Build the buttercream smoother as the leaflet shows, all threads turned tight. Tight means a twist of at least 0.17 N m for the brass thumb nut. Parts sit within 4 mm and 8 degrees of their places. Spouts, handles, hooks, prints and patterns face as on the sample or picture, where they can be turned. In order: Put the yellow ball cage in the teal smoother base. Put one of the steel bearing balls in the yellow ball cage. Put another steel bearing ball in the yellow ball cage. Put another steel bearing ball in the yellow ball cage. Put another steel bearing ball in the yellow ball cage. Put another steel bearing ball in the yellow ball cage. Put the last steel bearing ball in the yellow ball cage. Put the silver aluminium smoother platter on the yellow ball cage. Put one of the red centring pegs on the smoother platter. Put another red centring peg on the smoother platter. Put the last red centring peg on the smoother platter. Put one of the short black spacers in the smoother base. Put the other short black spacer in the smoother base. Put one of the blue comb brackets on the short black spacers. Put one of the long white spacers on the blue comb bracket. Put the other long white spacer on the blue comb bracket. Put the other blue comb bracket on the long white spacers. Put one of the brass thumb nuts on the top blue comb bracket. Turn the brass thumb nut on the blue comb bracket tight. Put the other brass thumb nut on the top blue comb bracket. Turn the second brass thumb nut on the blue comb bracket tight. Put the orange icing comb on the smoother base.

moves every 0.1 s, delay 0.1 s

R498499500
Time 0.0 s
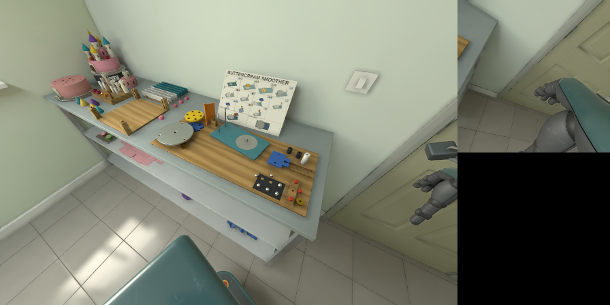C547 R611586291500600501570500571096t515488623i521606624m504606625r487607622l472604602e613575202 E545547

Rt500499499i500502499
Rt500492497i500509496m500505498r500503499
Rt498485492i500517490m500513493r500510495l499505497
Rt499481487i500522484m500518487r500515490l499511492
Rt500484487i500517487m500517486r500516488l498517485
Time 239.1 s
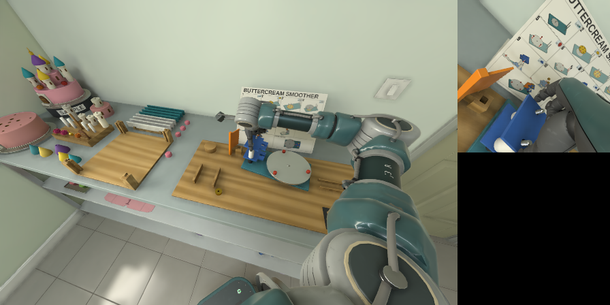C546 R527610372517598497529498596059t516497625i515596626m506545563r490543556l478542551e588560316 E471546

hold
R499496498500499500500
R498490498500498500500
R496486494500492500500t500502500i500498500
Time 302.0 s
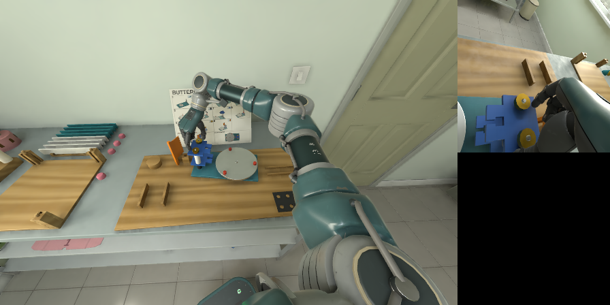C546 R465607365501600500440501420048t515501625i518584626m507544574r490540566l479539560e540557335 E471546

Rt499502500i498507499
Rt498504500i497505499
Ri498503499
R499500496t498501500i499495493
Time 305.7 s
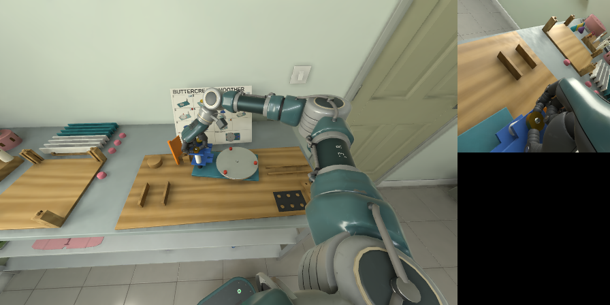C546 R468612357502600499404501474009t512528607i519561607m507544567r490540559l479540554e564555330 E471546

R500499500501521501500t509523487m500500497l500501498
R500499500500515500500
R500499500500514500500m500501498r500501499l500501499
R500499500500514500500
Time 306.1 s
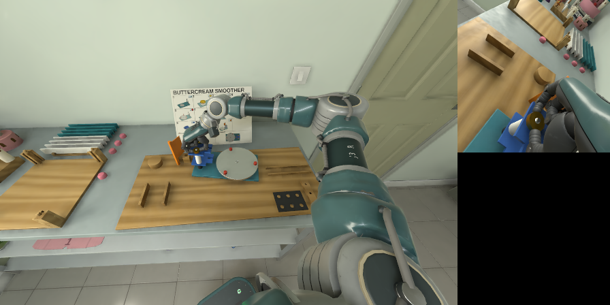C546 R468613357501600499400501499009t511529607i519562608m507544564r490541557l478540552e567553329 E471546

R500499500500514500500
R500499499500497500500t512522487r499502499l500501500
hold
R500500499500495500500
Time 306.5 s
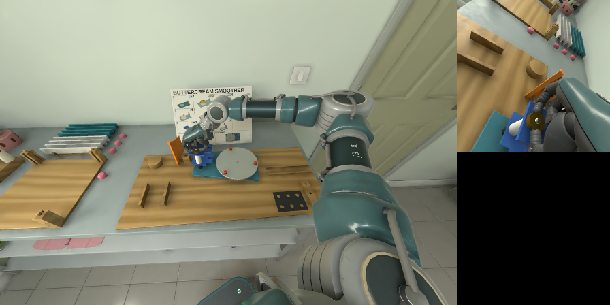C546 R468613357501600499401501510009t510529607i519562608m507545563r490542556l478541551e568552329 E471546

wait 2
Rt508517492i502484492
Rt503505498i501495498
Rt500499500i500499500
Rt500498500i500500499
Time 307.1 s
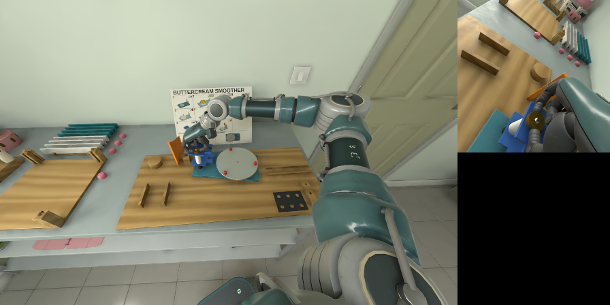C546 R468613357501600499400501505010t511529608i519563608m507545563r490543556l478542551e568553329 E471546

R499500499t501497500i499500500
Rt501497500i500501500
Rt502494499i499507500m500499502r500499502l500500501
Rt504493500i498509499m500499506r500498504l501498503
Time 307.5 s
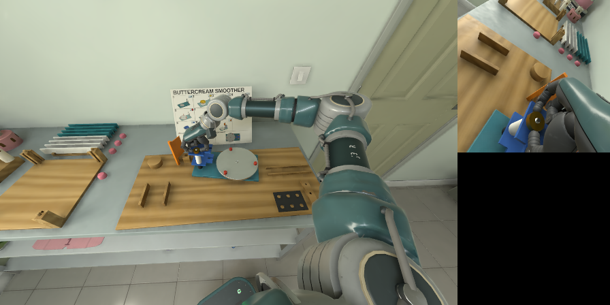C546 R468613357501600499400501506015t511525608i519565608m507545563r490543556l478542551e568553329 E471546

Rt504497499r501497505l501497504
Rt504501500i499502500m500500506r500499506l500499504
R499497498t502502499i500499500m500500505r500500504l500500503
R498492498m499500504r500501503l500500503
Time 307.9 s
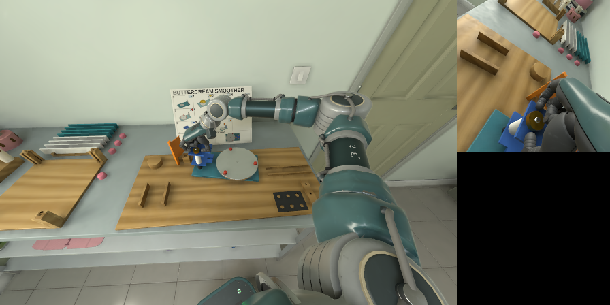C546 R468613357501600499400501506022t516521607i517572607m507544570r490541562l478540556e568553329 E471546

R494484499500502500500t501501500m499500503r500500502
R482476503500508501500r500500502l501500502
R470472507501513501500m500500501
R460474509501517501500r500499501l501500501e469479508
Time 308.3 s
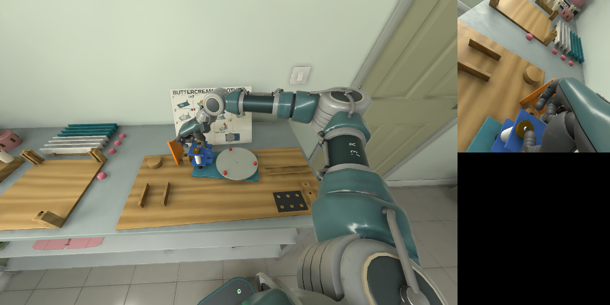C546 R462605358500600499401500515020t517522607i517571607m506544574r490541565l479539559e563549330 E471546

R456479510501519501500
R456484510501520502500
R461491509501518502500
R474501506501512501500
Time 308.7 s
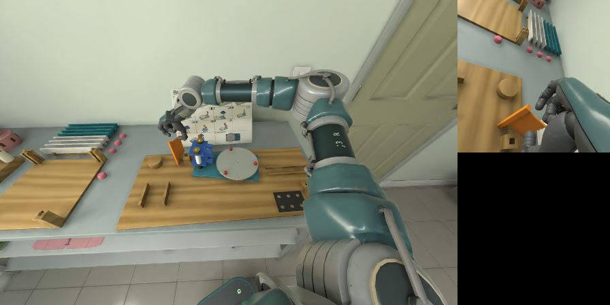C546 R447599363498600500407498538020t517523607i517571607m506544574r490540566l479539559e552543332 E471546

R486508503500506501500
R496508500500503501500
R499503499
R499500498501500500500
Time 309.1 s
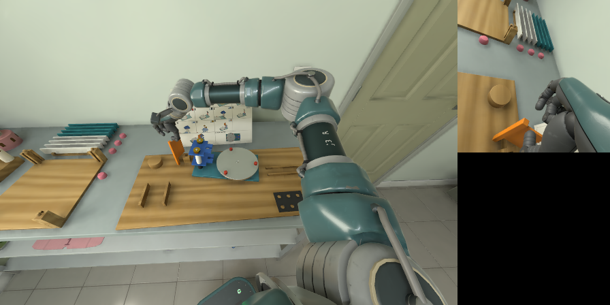C546 R442601364497600501411497546020t517523607i517571607m506544574r490540566l479539559e545542333 E471546

R499499498
hold
R500503499t500502499
R500508498t500506498i500494498m500500499r500500499l500500499
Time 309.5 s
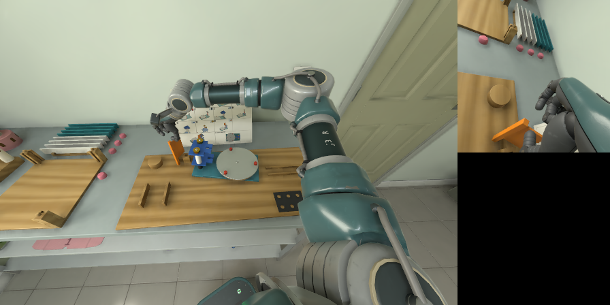C546 R442601364497600501411497546020t517523607i517571607m506544574r490540566l479539559e545543333 E471546

R500514498t500502500i500498500m501500500r500501500l500500501
R499517498t500504499i500496499m500500499l500499500
R499517498t501511496i502489496m500500497r500501498l500500498e497505501
R499515498t500499500i500499500m500500501r500499500l501500500
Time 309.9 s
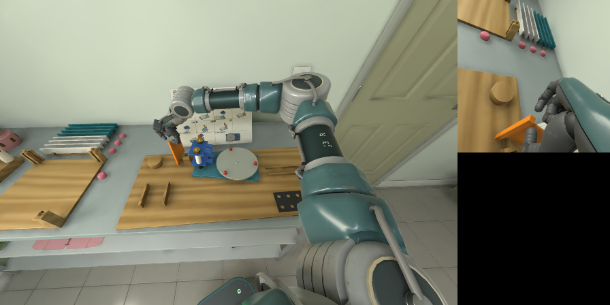C546 R441607364497600501411497546009t517530605i518564605m506544573r490541565l479539559e544545334 E471546

R500510498t501505499i501494499m500500499r500500499l500501499
R500505498t500494503i499505503m500500502r500500501l500500501
Rr500500501l500500501
hold
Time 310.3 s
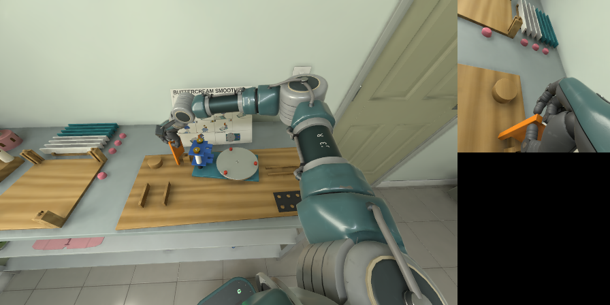C546 R441610364497600501411497546011t517528606i518565607m506544574r490540566l479539559e544546334 E471546

hold
Rt500503500i500497500
Rt500505500i500495500
hold
Rt500503500i501495500
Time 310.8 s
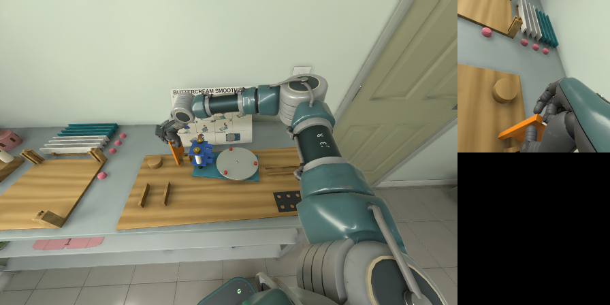C546 R441610364497600501411497546008t517530607i518563608m506544574r490540566l479539560e544546334 E471546

Ri501495500
Rt500502500i501495500
Rt500502500i500495500
Rt500503500i500495500
